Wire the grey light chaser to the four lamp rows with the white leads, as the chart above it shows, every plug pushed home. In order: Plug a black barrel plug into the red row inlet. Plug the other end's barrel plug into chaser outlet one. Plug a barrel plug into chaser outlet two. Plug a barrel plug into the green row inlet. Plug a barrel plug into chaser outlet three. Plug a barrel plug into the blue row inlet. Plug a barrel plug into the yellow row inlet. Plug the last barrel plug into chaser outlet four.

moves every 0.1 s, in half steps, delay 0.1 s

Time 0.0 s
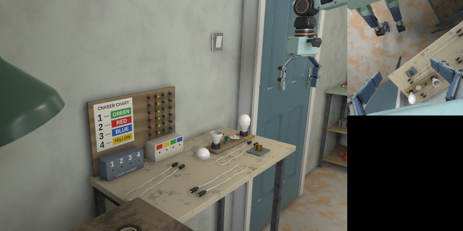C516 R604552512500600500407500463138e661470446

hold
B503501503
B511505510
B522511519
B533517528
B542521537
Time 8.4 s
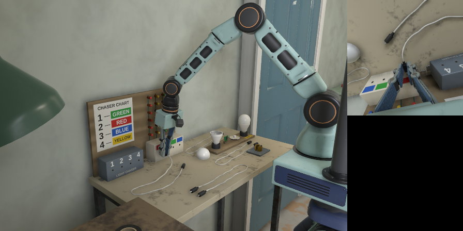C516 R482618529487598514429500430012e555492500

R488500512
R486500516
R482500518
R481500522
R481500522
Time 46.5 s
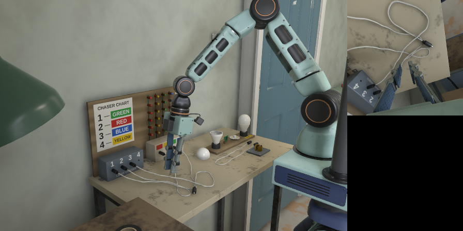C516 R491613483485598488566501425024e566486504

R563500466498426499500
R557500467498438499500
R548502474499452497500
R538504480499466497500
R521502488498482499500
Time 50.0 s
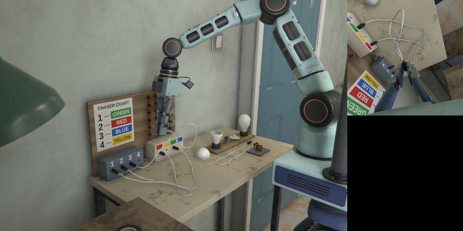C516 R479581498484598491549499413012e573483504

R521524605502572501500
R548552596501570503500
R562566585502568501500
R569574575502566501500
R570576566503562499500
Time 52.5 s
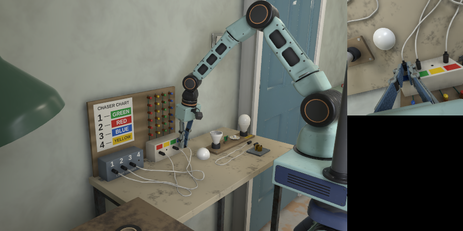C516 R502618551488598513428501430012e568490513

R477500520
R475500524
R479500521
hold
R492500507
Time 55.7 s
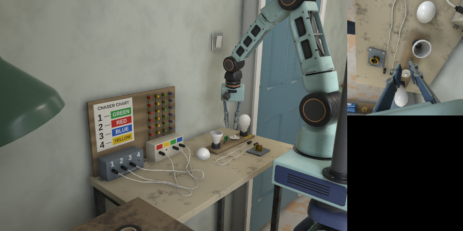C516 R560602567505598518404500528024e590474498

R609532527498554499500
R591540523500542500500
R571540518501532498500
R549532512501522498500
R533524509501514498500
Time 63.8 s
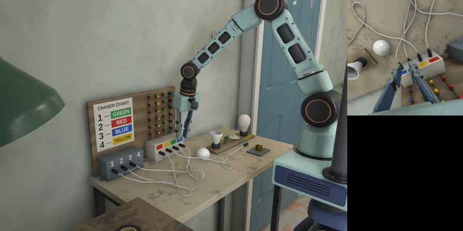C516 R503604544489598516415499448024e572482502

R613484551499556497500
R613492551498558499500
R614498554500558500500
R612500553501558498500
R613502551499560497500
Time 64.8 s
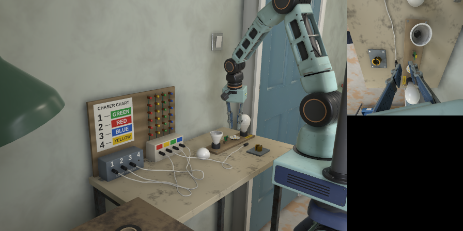C516 R565605573509598516413500550024e587477502

R573540532500530500500e505516540
R555536524501520498500e499516535
R534528516503514499500
R518514509
hold
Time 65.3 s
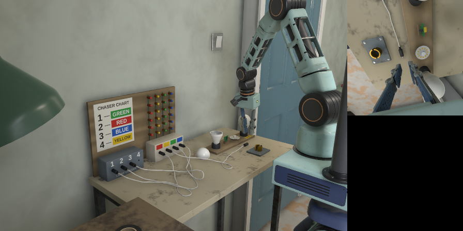C516 R581614580512598514427499568024e588481512

hold
hold
hold
hold
R488498488498502499500
R477494474
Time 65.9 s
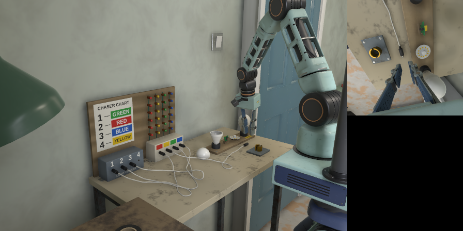C516 R580614580512598514427500568024e588481512

R473496469501504498500
R478502472
R485504484
hold
hold
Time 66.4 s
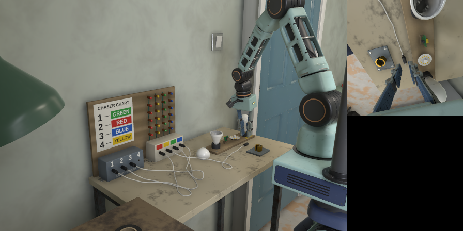C516 R575614574514598514428500570024e585480508

R500500500
R501504498
R504524497
R505546498
R505554498497500501500
R503546499
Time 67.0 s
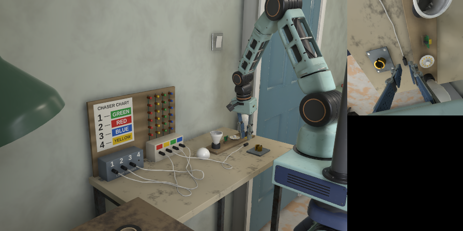C516 R576619573514598514428500570024e583482511

R503530499
R500518500
R500508500
R500502500500500500476
R500502500
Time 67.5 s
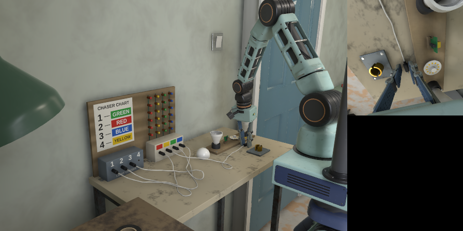C516 R576626573513598513428501570024e581485516

hold
hold
hold
hold
R500498500
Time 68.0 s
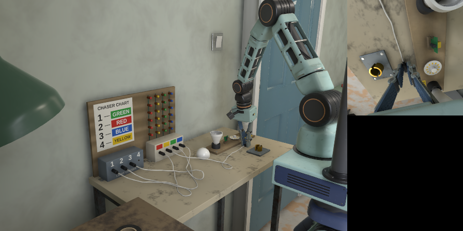C516 R576627573513598513428501570013e581486516

R494482493
R487466481502498501500
R472460456500490500500
R456462435500482500500
R444466418500476500500
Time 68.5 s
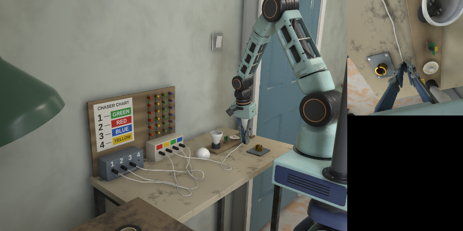C516 R573621568512598514426500567012e582481509

R435470407498470499500
R430474405498466499500
R426480405498462499500
R422486408497460501500
R418490410497458501500
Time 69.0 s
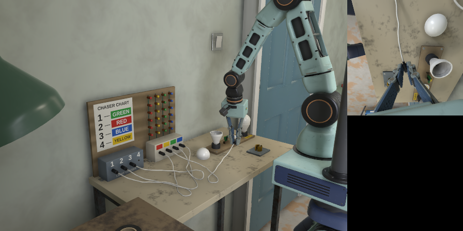C516 R555613544509598517410500543012e585474491

R417494414497458501500
R412496414499456502500
R410498415499456502500
R410500420497456501500
R407502425497456501500
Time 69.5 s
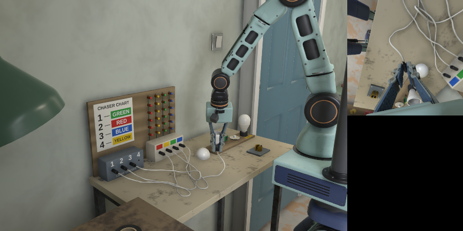C516 R532611520501598519400500503012e582473484

R399502432499456502500e461514504
R393502445499456502500
R386502459499458502500
R381502477499460502500
R379504494499462502500
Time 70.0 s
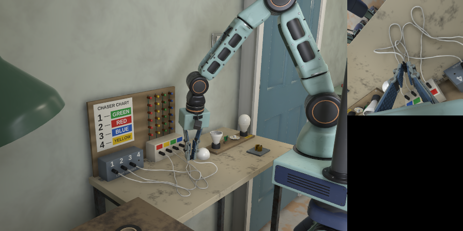C516 R504611503494598517407500463012e569479484

R382506511499464502500
R384508520501466503500
R398512525501472503500
R416518524501480503500
R443524522501488503500
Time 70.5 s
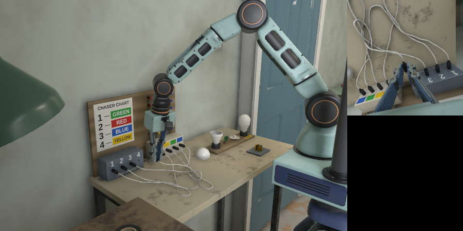C516 R473613504489598514424500435012e552492492

R466526515501494503500
R485516508
hold
hold
R502498501500500500500
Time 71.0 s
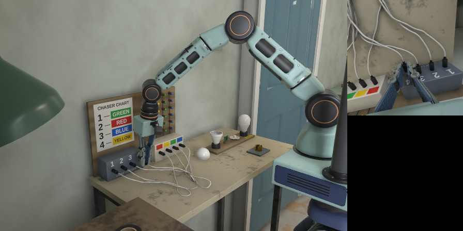C516 R464618508487598513428500431012e545499495

hold
hold
R496502505
R493504510500498500500
R491504514
R490500511
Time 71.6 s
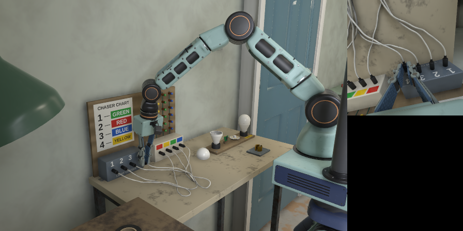C516 R463618509487598513428500430012e545499496

R491500509
R488500512
R486500516
R482500518
R479500521
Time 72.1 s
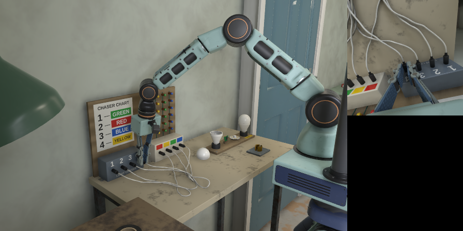C516 R462618511488598513429500430012e544501497

R477500525
R477502525
hold
R488500512
R499500502
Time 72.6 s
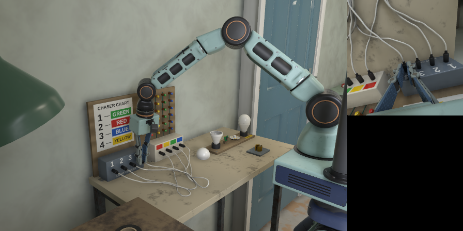C516 R461618512489599512429500430012e543503498

R503500499
R503500499
hold
hold
R503500499500500500511
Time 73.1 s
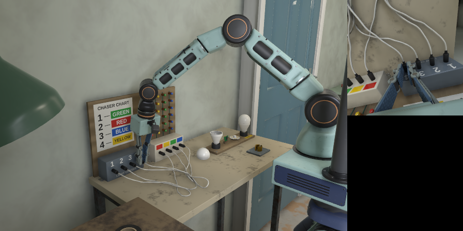C516 R461618511486598513429499430012e544501497

hold
hold
hold
R500494500
R503476495
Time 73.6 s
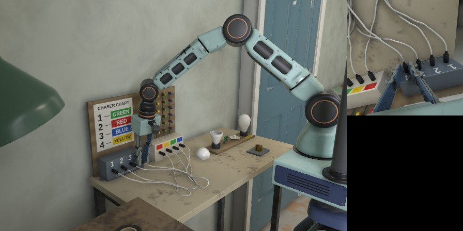C516 R461618511487598513429500430024e544501497

R510456489
R522438477
R534426465501500498540
R547418452500500500540
R556420442500500500540e566442472
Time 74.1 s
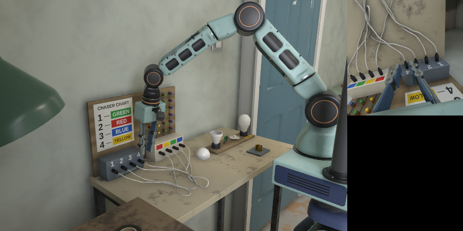C516 R467603505486598513429500430030e551492493

R555428444501500498540
R546442453499502497540
R533458463499502497540
R524472474499500497540
R511486485498500499540
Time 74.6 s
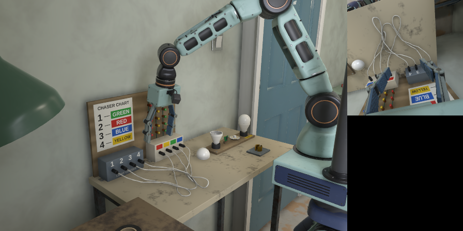C516 R480586492487598514428500430106e568479485

R504496497500500500532
hold
hold
hold
hold
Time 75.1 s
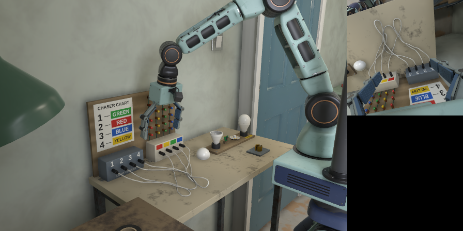C516 R480585492486598514428500430138e569479485

hold
hold
hold
hold
hold
